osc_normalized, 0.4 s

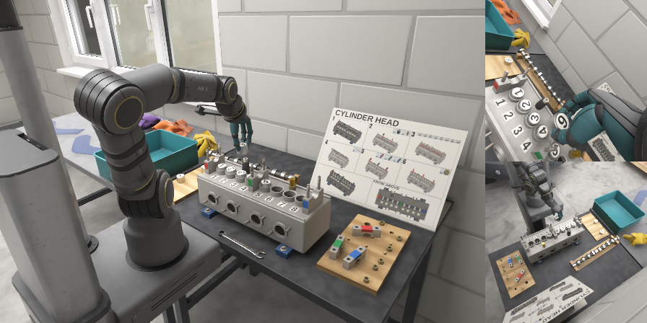R 389 11 1040, 0 1 -100, 98 22 0, 25, tips 13 20 104, 20 57 105, 6 57 105. Base. Camera -276 -609 1433, 66 61 -44, 66 -75 -5

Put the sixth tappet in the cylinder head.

[0.101, -0.491, -0.233, -0.007, 0.001, 0.070, 0.74, 0.000, 0.000, 0.000, 0.000, 0.000, 0.000, 0.000, 0.000, 0.000, 0.000, 0.000, 0.000]
